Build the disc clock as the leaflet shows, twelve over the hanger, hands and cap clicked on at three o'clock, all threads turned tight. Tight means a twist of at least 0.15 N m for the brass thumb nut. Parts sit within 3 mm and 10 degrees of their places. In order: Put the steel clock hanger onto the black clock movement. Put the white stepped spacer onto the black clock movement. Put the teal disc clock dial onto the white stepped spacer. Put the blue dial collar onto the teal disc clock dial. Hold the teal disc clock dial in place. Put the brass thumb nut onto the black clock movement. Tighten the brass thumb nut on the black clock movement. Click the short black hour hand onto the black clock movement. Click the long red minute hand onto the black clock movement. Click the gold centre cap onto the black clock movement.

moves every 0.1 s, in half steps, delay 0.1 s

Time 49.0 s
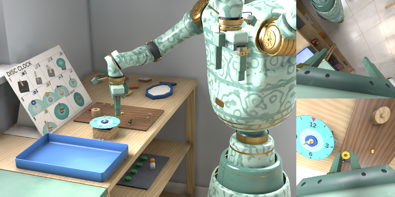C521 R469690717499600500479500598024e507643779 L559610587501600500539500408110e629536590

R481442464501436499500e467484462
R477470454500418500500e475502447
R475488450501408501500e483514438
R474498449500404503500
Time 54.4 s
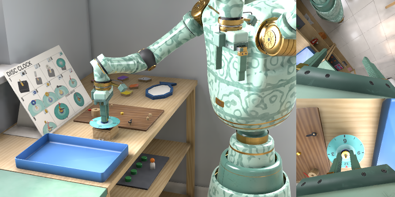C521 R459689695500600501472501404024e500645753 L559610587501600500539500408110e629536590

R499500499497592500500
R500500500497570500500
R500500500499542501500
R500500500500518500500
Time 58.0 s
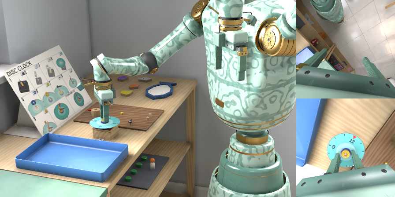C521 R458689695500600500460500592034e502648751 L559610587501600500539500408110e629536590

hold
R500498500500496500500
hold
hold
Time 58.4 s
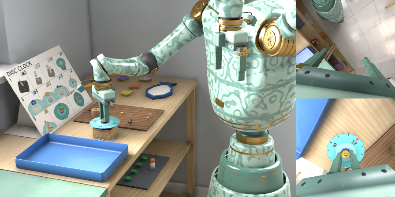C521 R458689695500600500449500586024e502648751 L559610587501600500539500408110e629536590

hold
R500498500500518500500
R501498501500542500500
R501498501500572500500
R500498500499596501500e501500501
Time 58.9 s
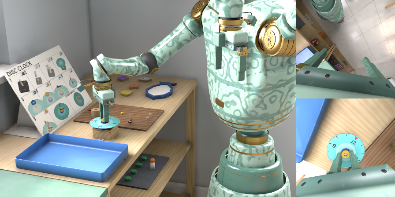C521 R458689695500600500461500592024e502648751 L559610587501600500539500408110e629536590

R500498500500608500500
R500498500500612500500
R500500500499616499500
R500500500499614499500e500502500
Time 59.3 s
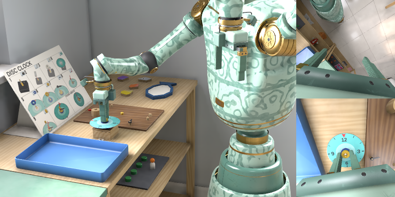C521 R458689695500600500533500594024e501647751 L559610587501600500539500408110e629536590

R500498500500614500500
R500498500500614500500
R500498500500616500500
R500498500499614499500e500500500
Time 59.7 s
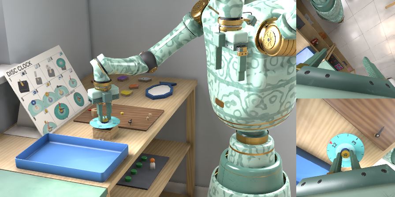C521 R458689695500600501592500540024e501647752 L559610587501600500539500408110e629536590

R500500500499614499500
R500500500500616500500
R500500500500616500500
R501498501499616501500e501500501
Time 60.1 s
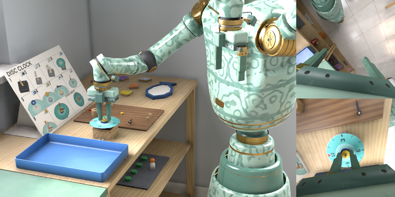C521 R458689695500600501592500460024e500647752 L559610587501600500539500408110e629536590

R501498501497616500500
R500500500499614499500
R500500500499614499500
R500500500500614500500e499500501
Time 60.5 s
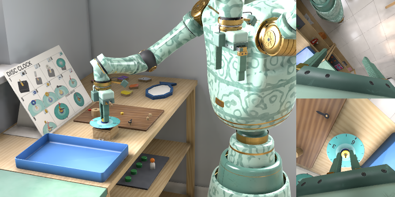C521 R458689695500600500533500405024e500646752 L559610587501600500539500408110e629536590

R500500500500614500500
R500500500500614500500
R500498500499610501500
R500498500499600501500e503502503
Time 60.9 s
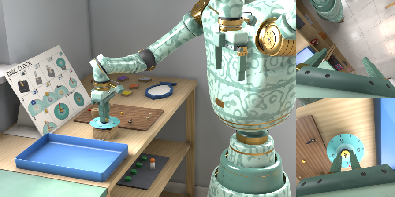C521 R458689695501600501453501412024e499645753 L559610587501600500539500408110e629536590

R500498500499570501500
R501500499499538501500
R500500500500516500500
hold
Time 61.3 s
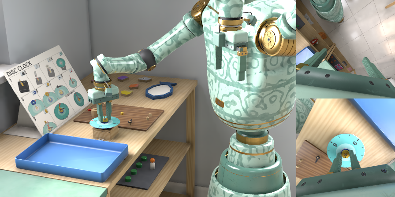C521 R458689695500600500415500447024e500645753 L559610587501600500539500408110e629536590

hold
R500498500499500501500
hold
hold
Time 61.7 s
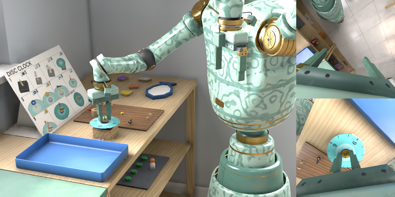C521 R458689695500600500414501449024e500645753 L559610587501600500539500408110e629536590

R500500500500500500510
hold
hold
hold
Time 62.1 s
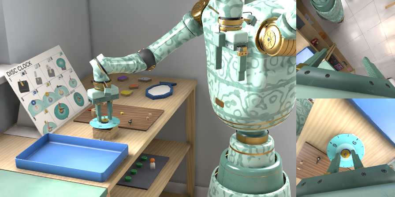C521 R458689695500600500414501449034e500645753 L559610587501600500539500408110e629536590

R503498500500496500500
R501498501500480500500
R500498500500456500500
R500498500499422501500
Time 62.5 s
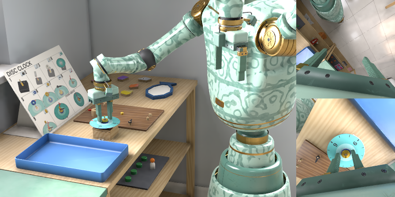C521 R458689695500600500419500441034e500645753 L559610587501600500539500408110e629536590

R500498500499396501500
R501500501501382501500e504506496
R501500501501378501500
R501500499501378501500
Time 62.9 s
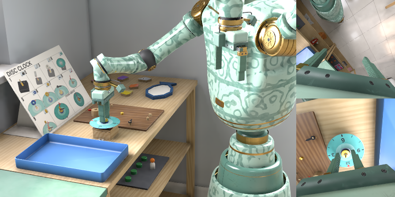C521 R458689695500600500480500402034e500646753 L559610587501600500539500408110e629536590

R499498501501378501500
R500500500501378501500e504506493
R501500501501378501500
R501500501501378501500
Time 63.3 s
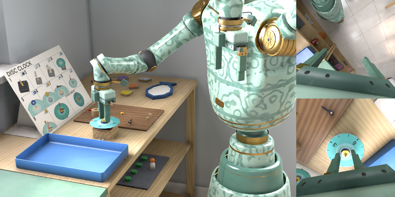C521 R458689695500600500563500423034e500646752 L559610587501600500539500408110e629536590

R500498500501378501500e501502496
R500498500500376500500
R500500500500378500500
R500500500501378501500e504504496
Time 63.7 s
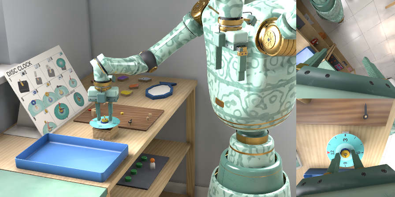C521 R458689695500600500600500499034e501647752 L559610587501600500539500408110e629536590

R500500500501378501500
R501498501501378501500
R501498501501376501500e503504500
R500498500500376503500
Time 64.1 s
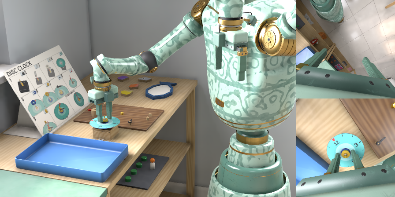C521 R458689695500600500564500577034e501647751 L559610587501600500539500408110e629536590

R501500499500378500500
R501500501500380500500e503504497
R501500501500388500500
R500500500500412500500
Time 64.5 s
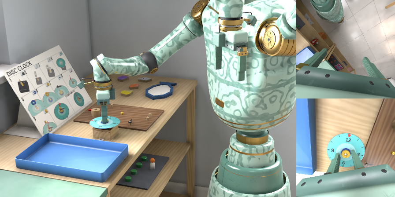C521 R458689695500600500483500599034e502648751 L559610587501600500539500408110e629536590

R500498500501442501466
R500498500499472501500
R501498501499490501500
hold
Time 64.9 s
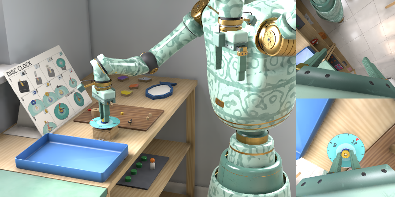C521 R458689695500600500449500586024e502648751 L559610587501600500539500408110e629536590

hold
hold
R500500500500520500500
R500500500500542500500
R500500500500570500500
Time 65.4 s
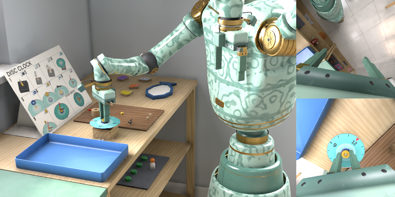C521 R458689695500600500453500588024e502648751 L559610587501600500539500408110e629536590

R500500500499596499500e501502499
R500500500499610499500
R500500500499614499500
R500500500500614500500
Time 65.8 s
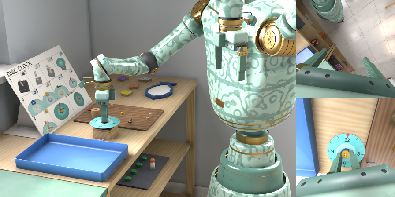C521 R458689695500600500513500599024e502648751 L559610587501600500539500408110e629536590

R500500500500616500500e500500500
R500500500499616499500
R500500500499616499500
R500500500500614500500e500500500
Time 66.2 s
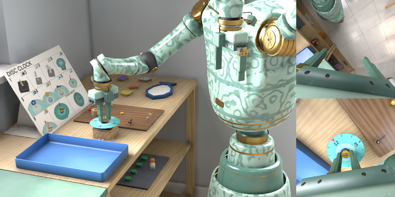C521 R458689695500600501575500566024e501647751 L559610587501600500539500408110e629536590

R500500500500614500500
R500500500500614500500
R500500500499614499500
R500500500499616499500e501500501
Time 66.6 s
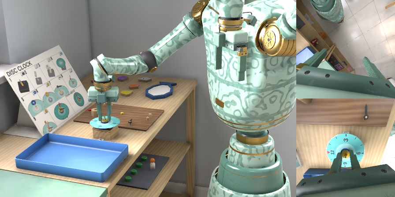C521 R458689695500600501598500480024e501647752 L559610587501600500539500408110e629536590

R500500500499614499500
R500500500500614500500
R500500500499616501500
R500500500497616500500e500502503
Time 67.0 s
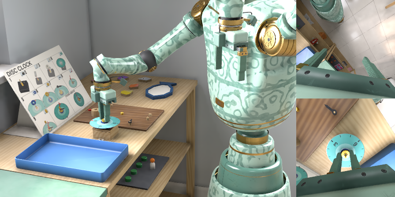C521 R458689695500600501552500415024e500646752 L559610587501600500539500408110e629536590

R500500500497614500500
R500500500499616499500
R500500500499614499500
R500500500497608500500e501500501
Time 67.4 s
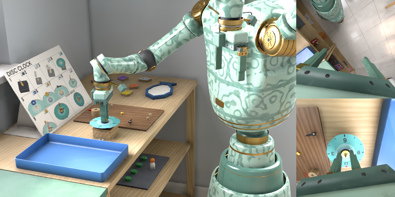C521 R458689695500600500472501404024e500646753 L559610587501600500539500408110e629536590

R500500500499600501500
R500500500500570500500
R500500500500540500500
hold
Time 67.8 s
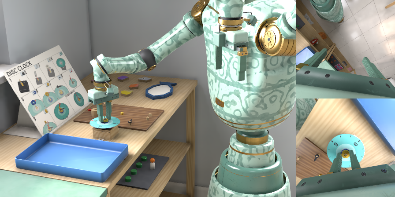C521 R458689695500600500420500440024e500645753 L559610587501600500539500408110e629536590

R500500500499506501500
hold
hold
R500500500500498500510
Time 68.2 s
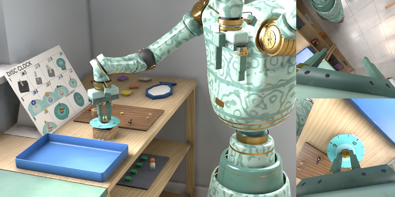C521 R458689695501600500414500450024e500645753 L559610587501600500539500408110e629536590

hold
hold
hold
R500498500499498501500
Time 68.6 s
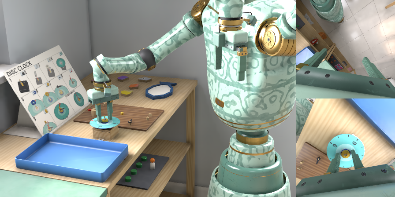C521 R458689695501600500414501449034e500645753 L559610587501600500539500408110e629536590

R500498500499480501500
R501498501501456501500
R501500501501424501500e503506494
R500498500500396500500
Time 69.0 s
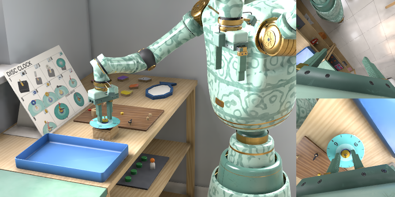C521 R458689695500600500427500432034e500645753 L559610587501600500539500408110e629536590

R500500500500380500500
R500498500501378501500
R501500501501378501500e504506496
R501500501501378501500
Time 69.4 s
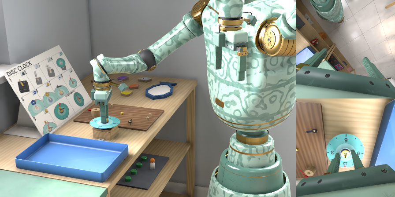C521 R458689695500600500502500400034e500646753 L559610587501600500539500408110e629536590

R501500501501378501500
R500498500500376500500
R500498500500378500500e503504494
R500500500501378501500
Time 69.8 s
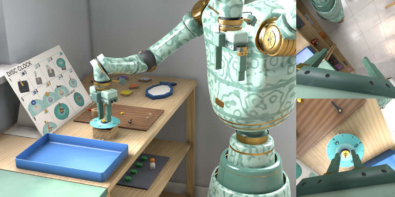C521 R458689695500600500578500438034e500646753 L559610587501600500539500408110e629536590

R500500500501378501500
R500498500501378501500
R501498501501376501500e504506496
R501500501500376500500
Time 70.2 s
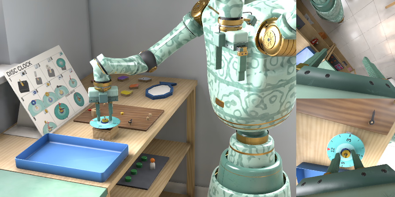C521 R458689695500600500598500521034e501647752 L559610587501600500539500408110e629536590

R501500499500378500500
R500500500500378503500
R500498500500378503500e504504498
R501500501500378500500
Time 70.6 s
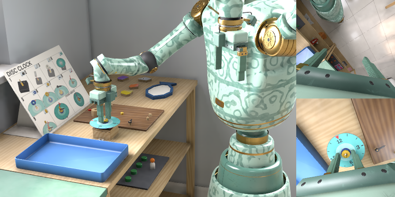C521 R458689695499600500546500589034e501648752 L559610587501600500539500408110e629536590

R501500501500380500500
R500500500501386501500
R500498500501412501500e504504496
R500498500500444500466
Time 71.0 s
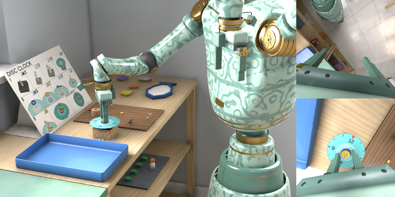C521 R458689695500600500466500594034e502648751 L559610587501600500539500408110e629536590

R501500501500472500500
hold
hold
hold
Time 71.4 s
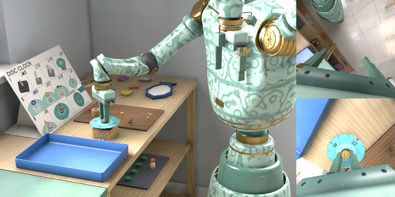C521 R458689695500600500449500586024e502648751 L559610587501600500539500408110e629536590

hold
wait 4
R501502501500522500500
R501502501500546500500
R501502501500576500500
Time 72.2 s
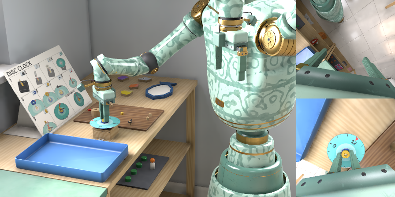C521 R458689695500600500458500591024e502648751 L559610587501600500539500408110e629536590

R500502500499600499500
R500502500499614499500e501502499
R501502501499616499500
R501502501500616500500
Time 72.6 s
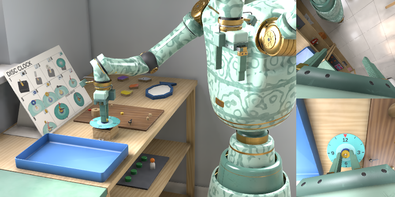C521 R458689695500600500527500596024e502648751 L559610587501600500539500408110e629536590

R501502499500616500500
R501502499499616499500e501502499
R501502499499616499500
R500502500499616499500
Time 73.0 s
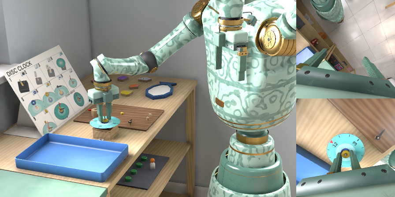C521 R458689695500600500589500546024e501647751 L559610587501600500539500408110e629536590

R500502500500616500500
R500502500500616500500e500500500
R500502500499616499500
R500502500499618499500
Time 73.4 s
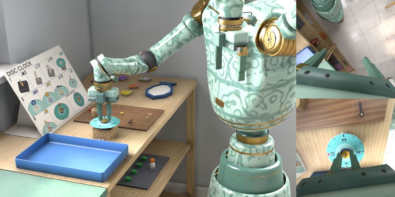C521 R459689695500600501594500466024e501647752 L559610587501600500539500408110e629536590

R500502500499616499500e500500500
R500502500499616499500
R500502500500614500500
R500502500500612500500
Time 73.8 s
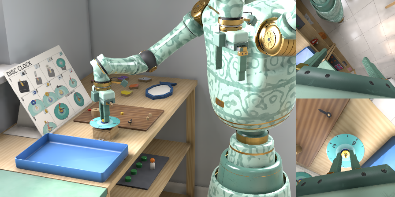C521 R459689695500600501539500408024e501647752 L559610587501600500539500408110e629536590

R500502500497608500500e501502501
R500502500497580500500
R500502500499548501500
R499502501500524500500
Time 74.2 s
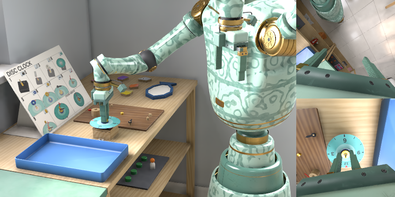C521 R459689695500600500476500403024e500646752 L559610587501600500539500408110e629536590

hold
hold
R500500500500500500500
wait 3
R500500500500500500510
hold
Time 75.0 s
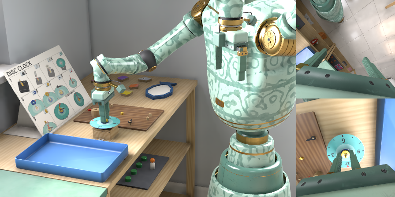C521 R459689695501600500470501405024e500646752 L559610587501600500539500408110e629536590

hold
hold
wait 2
R500478500499502501500
R501460501499500501500
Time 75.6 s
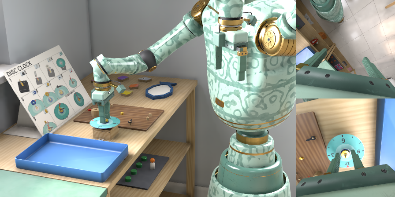C521 R459689695501600501470501405034e500646752 L559610587501600500539500408110e629536590

R507456507500486500500
R515468514500470500493
R525484523500448500500
R535494530500430500500e514512535
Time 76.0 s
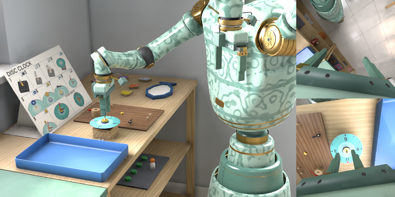C521 R460682696500600500480500402030e498643756 L559610587501600500539500408110e629536590

R543500536501416499500e521518539
R548500539503404500500e519508547
R550500540501398501500e517498556
R551500542500398500500e522502553
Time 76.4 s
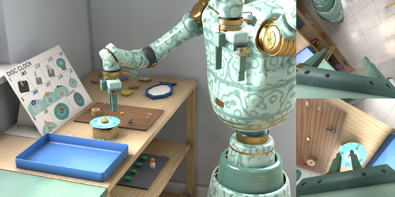C521 R468681703500600500536500407027e502645764 L559610587501600500539500408110e629536590

R547502540501404499500e523502549
R544504538503410500500e520496546
R537520531503424500500
R529538524501442499500
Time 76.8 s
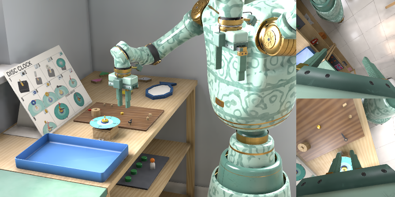C521 R478681711499600500588501452027e507645775 L559610587501600500539500408110e629536590

R516546515501466499500
R507544507500484500500
R504528501
R501510501
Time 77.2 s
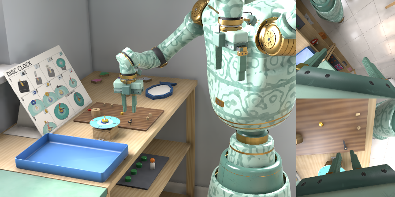C521 R482690715500600500598500479027e513651777 L559610587501600500539500408110e629536590

hold
R500500500
R500502500
R497508500
R497514500e510514493
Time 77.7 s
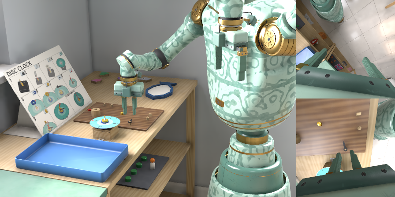C521 R482691715500600500598500479027e514651777 L559610587501600500539500408110e629536590

R497524500500498500500e515520489
R499530501e517520491
R499530501e518516492
R500528500
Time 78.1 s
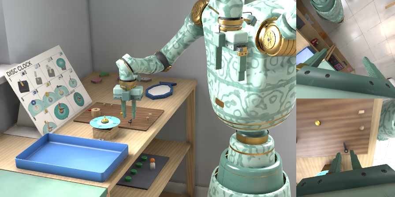C521 R481696715500600500598500480027e517655776 L559610587501600500539500408110e629536590

R500518500
R500510500
R500504500
hold
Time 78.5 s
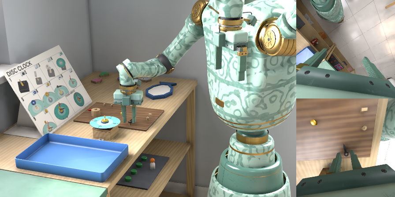C521 R481700715500600500598500480027e519657775 L559610587501600500539500408110e629536590

hold
R500498500500500500473
hold
hold
